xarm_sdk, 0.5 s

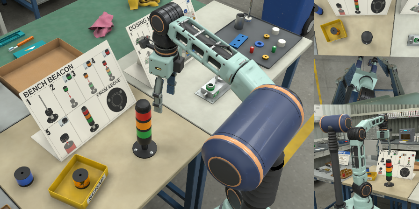R 354 99 338, 1 0 -100, 55 -84 0, 80. Base. Camera -315 522 1100, 61 -36 -71, -51 -86 0
arm.set_servo_cartesian([354.1, 98.9, 338.2, 179.8, -0.5, 33.3])
arm.set_gripper_position(491)
base.move(0.0, 0.0, 0.0)

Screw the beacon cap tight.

arm.set_servo_cartesian([343.4, 95.2, 340.3, 179.9, -0.1, 33.2])
base.move(-0.1, -0.1, 0.0)
